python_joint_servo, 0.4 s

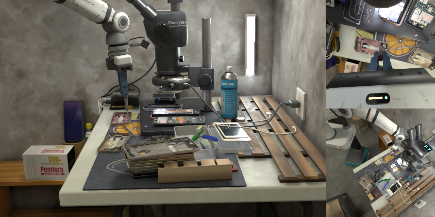R joints -90 64 56 -3 58 26, 67 726 106, 4 4 -100, 91 -41 2, 10. Torso joints 508. Camera 1230 -196 450, -70 66 -27, 69 72 -4
arm.servo_j([-1.575, 1.114, 0.971, -0.050, 1.015, 0.449])
arm.gripper.move(0.010)
torso.move(0.508)

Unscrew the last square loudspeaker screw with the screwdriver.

arm.servo_j([-1.575, 1.117, 0.964, -0.046, 1.019, 1.349])
arm.gripper.move(0.001)
